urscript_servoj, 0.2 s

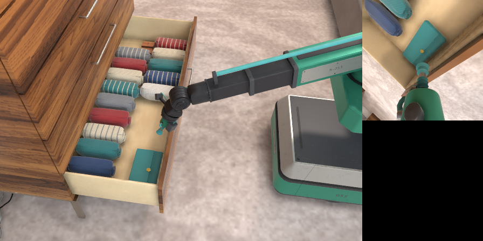R joints -19 79 125 115 0 -56 -123, 792 254 211, 38 13 -92, -55 -77 -33, 40. Torso joints 225. Camera 611 1015 1223, 8 -63 -77, -99 -14 1
servoj([-0.3294, 1.3805, 0.125, 0.115, 0.0008, -0.9697, -2.1502])
rq_move(0)
set_torso([0.225])

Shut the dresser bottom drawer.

servoj([-0.3026, 1.3418, 0.095, 0.084, -0.0079, -0.7661, -2.1673])
